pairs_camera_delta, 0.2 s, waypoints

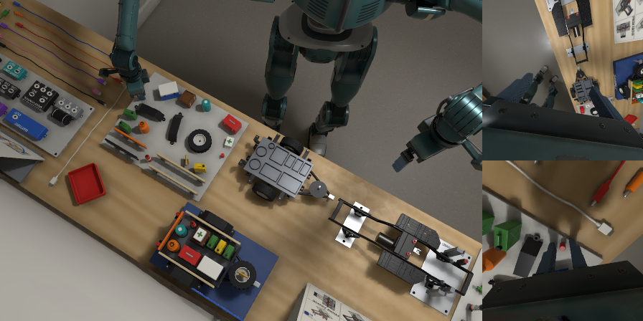R -336 -227 1448, 1 32 95, -25 -92 31, 26. L 397 -13 955, 1 32 95, -89 43 -14, 110. Base. Camera 2172, 0 -32 -95

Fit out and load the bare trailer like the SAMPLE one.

R: position x=+0 y=+0 z=+0 rotation rx=-0.3 ry=-0.3 rz=+0.1 grip=-26 | L: position x=+0 y=+0 z=+0
